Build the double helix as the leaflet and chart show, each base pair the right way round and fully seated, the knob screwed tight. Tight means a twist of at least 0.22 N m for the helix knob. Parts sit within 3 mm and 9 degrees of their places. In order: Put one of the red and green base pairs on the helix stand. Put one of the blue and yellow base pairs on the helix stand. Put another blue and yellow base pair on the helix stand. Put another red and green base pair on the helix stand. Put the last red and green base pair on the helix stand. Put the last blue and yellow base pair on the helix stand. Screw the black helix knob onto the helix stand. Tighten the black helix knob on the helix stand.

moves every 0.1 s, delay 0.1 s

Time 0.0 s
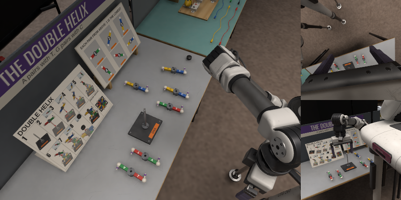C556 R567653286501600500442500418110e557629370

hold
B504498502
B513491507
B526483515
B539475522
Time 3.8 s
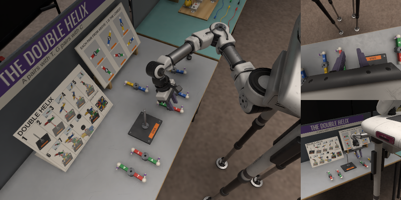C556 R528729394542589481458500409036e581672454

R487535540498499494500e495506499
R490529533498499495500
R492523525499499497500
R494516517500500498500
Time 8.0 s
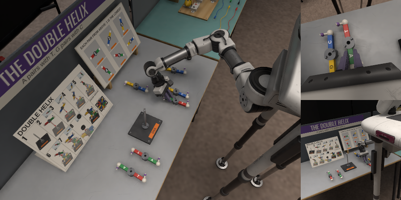C556 R531759423549584477457501410015e586680455

R497469495500506500500
R493459487500516500500
R488456478500525500500
R485459472499531500500
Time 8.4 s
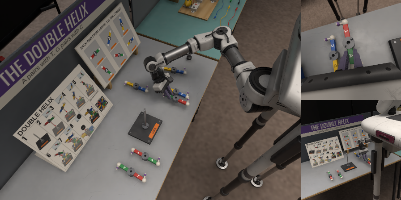C556 R529748420547584473449501414015e588675456

R484464470499534499500
R483467470499535499500e514485501
R483467469499535500500e514482500
R483467469499535500500
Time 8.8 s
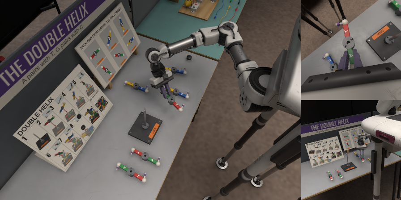C556 R523733409531584455417501445015e592669456

R483467469499535500500
R483468469499535500500
R484469469499535501500
R484470470499533501500e515466494
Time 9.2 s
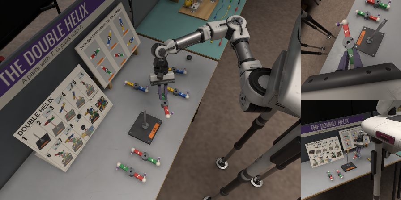C556 R516720396506584446401501490015e599661456

R486473474500530500500e510464492
R487477478500525500500e505465490
R490482482500520500500e503475492
R493486487499515501500e504491497
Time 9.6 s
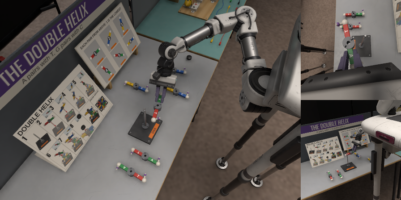C556 R510708385482584449406500534015e603645452

R495491492499510501500e502501500
R498496496e501503501
R499499499e499501500
R500500500e499501500
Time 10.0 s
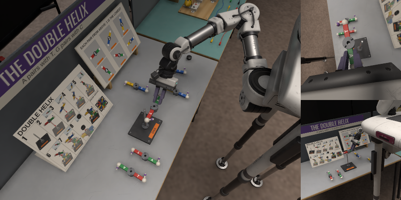C556 R508705382475584451411500545015e603645452

Re499501500
hold
hold
R493501503
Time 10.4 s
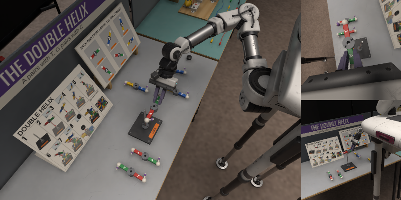C556 R508705382475584451411500545015e603645452

R486503505499500501500
R482504507498500501500
R482504507498501501500
R483504507498501501500
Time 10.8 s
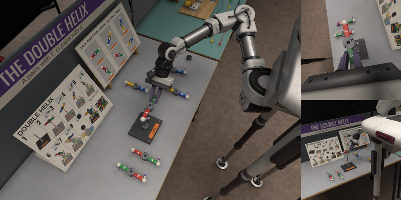C556 R502706384474582450411500545015e599648453

R484504506
R489505504
R495506502
R499508500
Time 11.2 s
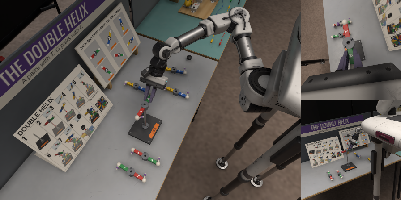C556 R497708386474582449411500546015e596651453

R500510500
R501511500
R501511501
R500510501
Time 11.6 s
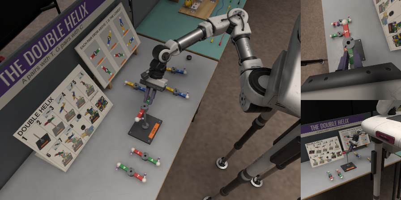C556 R498712386474582449411500546015e595652454

R500510500
hold
hold
hold
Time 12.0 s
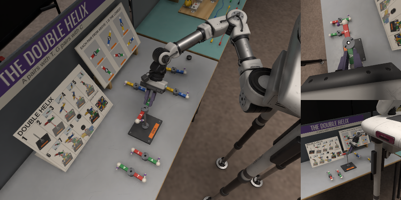C556 R498715386473582449411500546015e595654454

R500506500502500499500
R499512499504500497500
R499521499
R500526500502500499500
R500530500
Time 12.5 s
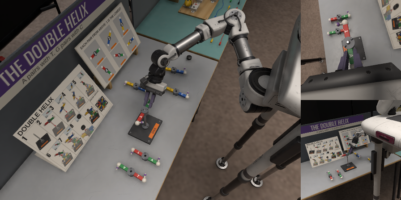C556 R497720386476584452411500546015e592653453

R500530500
R500530500
R500530500
R500530500
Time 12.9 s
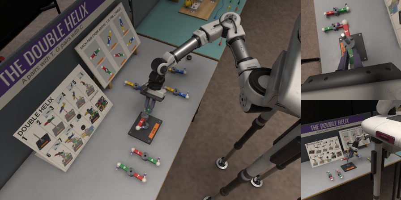C556 R497732386476585452411500546015e590658454

R500530500
R500530499
R499529499
R499522499
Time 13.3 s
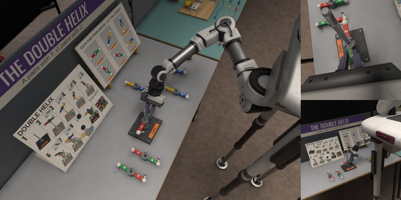C556 R498746386476585453411500546015e586665455

R499514500
R499507500
R499505499
hold
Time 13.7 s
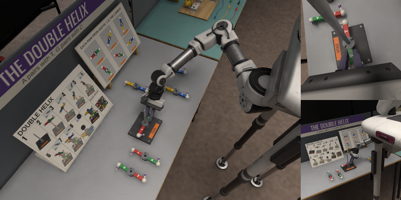C556 R498751386476585453411500546015e586667455

hold
R500501500500500500521
R500500500
hold
R500498500
R500488500
